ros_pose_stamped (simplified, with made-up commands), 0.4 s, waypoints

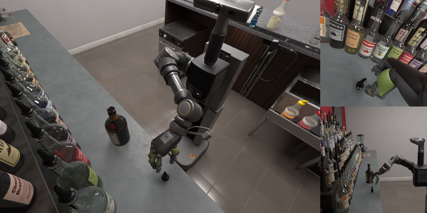R 568 206 92, 20 29 -94, 96 -27 12, 44, tips 16 20 113, 25 80 114, 6 80 114, -11 81 111, -28 81 98. Camera 723 324 650, -45 -45 -77, -73 68 3
pose: {position: {x: 0.5677, y: 0.2064, z: 0.0923}, orientation: {x: -0.779, y: -0.601, z: -0.169, w: 0.056}}
gripper: {position: 0.0438}
thumb: {thumb_x: 0.0164, thumb_y: 0.0202, thumb_z: 0.1130}
index: {index_x: 0.0250, index_y: 0.0803, index_z: 0.1138}
middle: {middle_x: 0.0064, middle_y: 0.0801, middle_z: 0.1142}
ring: {ring_x: -0.0113, ring_y: 0.0807, ring_z: 0.1114}
little: {little_x: -0.0285, little_y: 0.0813, little_z: 0.0977}

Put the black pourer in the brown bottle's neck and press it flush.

pose: {position: {x: 0.5696, y: 0.2081, z: 0.0880}, orientation: {x: -0.778, y: -0.602, z: -0.171, w: 0.055}}
thumb: {thumb_x: 0.0167, thumb_y: 0.0201, thumb_z: 0.1136}
index: {index_x: 0.0249, index_y: 0.0797, index_z: 0.1138}
middle: {middle_x: 0.0064, middle_y: 0.0803, middle_z: 0.1140}
ring: {ring_x: -0.0113, ring_y: 0.0809, ring_z: 0.1113}
little: {little_x: -0.0285, little_y: 0.0812, little_z: 0.0979}
